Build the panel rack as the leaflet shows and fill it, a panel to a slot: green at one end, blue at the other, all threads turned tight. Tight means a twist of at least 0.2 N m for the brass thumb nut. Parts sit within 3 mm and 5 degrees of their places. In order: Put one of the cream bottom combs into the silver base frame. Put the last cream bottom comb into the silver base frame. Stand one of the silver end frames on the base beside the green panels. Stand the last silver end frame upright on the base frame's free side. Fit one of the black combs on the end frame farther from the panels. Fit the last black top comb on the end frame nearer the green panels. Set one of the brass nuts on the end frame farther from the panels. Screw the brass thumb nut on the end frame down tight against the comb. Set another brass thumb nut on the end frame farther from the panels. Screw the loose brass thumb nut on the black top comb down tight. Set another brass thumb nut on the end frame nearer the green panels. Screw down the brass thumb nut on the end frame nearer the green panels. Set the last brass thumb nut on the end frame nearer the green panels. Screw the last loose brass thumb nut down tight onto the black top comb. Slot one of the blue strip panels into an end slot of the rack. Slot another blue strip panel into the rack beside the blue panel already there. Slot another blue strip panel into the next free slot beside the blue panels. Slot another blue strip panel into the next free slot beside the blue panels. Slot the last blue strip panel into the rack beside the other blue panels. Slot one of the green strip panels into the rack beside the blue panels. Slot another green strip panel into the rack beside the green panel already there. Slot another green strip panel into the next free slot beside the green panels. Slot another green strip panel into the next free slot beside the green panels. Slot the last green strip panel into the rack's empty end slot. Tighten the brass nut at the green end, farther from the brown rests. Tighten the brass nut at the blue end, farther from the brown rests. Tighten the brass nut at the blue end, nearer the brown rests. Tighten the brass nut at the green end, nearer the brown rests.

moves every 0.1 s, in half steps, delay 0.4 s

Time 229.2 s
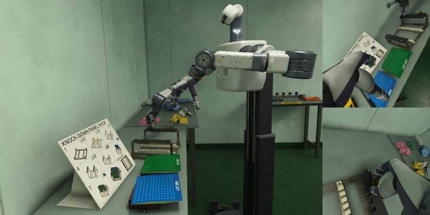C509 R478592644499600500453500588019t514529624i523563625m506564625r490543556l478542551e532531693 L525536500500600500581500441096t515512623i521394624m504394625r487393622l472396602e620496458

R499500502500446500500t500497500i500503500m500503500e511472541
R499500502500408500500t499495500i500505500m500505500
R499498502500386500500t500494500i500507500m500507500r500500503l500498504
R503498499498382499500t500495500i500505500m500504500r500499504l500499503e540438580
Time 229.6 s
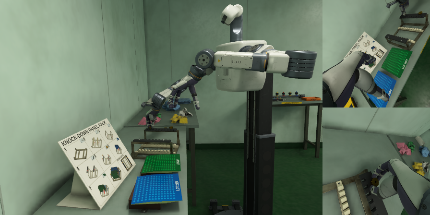C509 R478592644500600500451500587020t514529624i523563625m506564626r490543556l478542551e532531693 L525536500500600500581500441096t515512623i521394624m504394625r487393622l472396602e620496458

R503498499498380499500t501499500r500498507l501498506
R501498498498380499500r500499504l500500503
R501500498500386500500r499501503l500500503
R500498500497396501500r500500502l500500502e505444525
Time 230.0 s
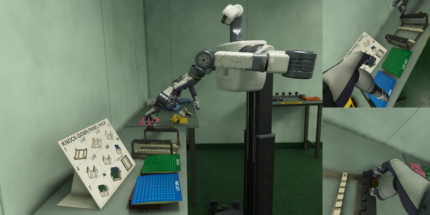C509 R478592644500600500414500551030t514523624i524568625m506569626r490543557l478541552e536524704 L525536500500600501581500441096t515512623i521394624m504394625r487393622l472396602e620497458

R500498500497414501500r500500502
R497498501497430501500m501500500
R498500499497440501500r500499501l501500501
R497498501497446501500r500499501
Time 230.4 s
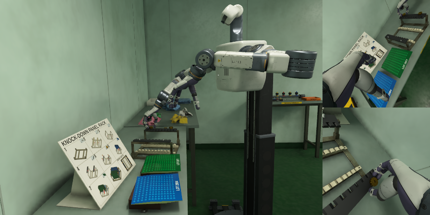C509 R478592644502600501404502473034t515522624i524571625m506571626r490541563l478540557e542512716 L525536500500600500581500441096t515512623i521394624m504394625r487393622l472396602e620496458

R499498502500446500500l500499501
R500500500500446500500l500499501
R501500498500436500500r500500501
R501500498498424499500
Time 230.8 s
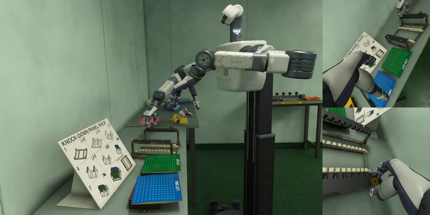C509 R478592644501600500431501428033t515522624i524571625m506571625r490541565l478540559e540504717 L525536500500600500581500441096t515512623i521394624m504394625r487393622l472396602e620497458

R499500497497408501500
R501500498497392501500
R501500498500384500500e440522428
R501500498500382500500
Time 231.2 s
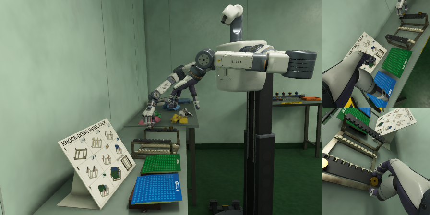C509 R478592644501600501463502407033t515522624i524571625m507571625r490540566l479539560e538505715 L525536500500600500581500441096t515512623i521394624m504394625r487393622l472396602e620497458

R498500499500380500500
R500502500502380501500e442508405
R500502500502380501500
R499502502503380499500
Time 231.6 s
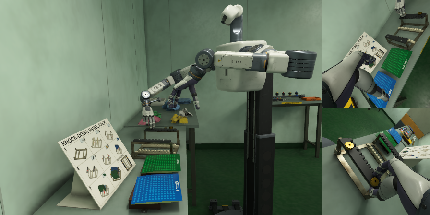C509 R478592644500600500531500405033t515522624i524571625m507571625r490540566l479539560e530511705 L525536501500600500581500441096t515512623i521394624m504394625r487393622l472396602e620497458

R499500502503412499500e472492442
R499500502504456501500
hold
R499502504502498501500
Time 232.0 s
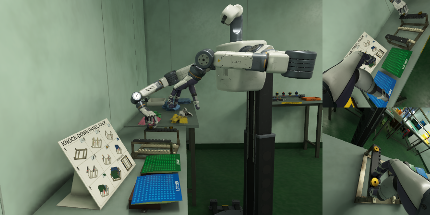C509 R478592644500600499591500458033t515522624i524571625m507571625r490540566l479539560e519513687 L525536500500600500581500441096t515512623i521394624m504394625r487393622l472396602e620496458

R499500502
hold
hold
hold
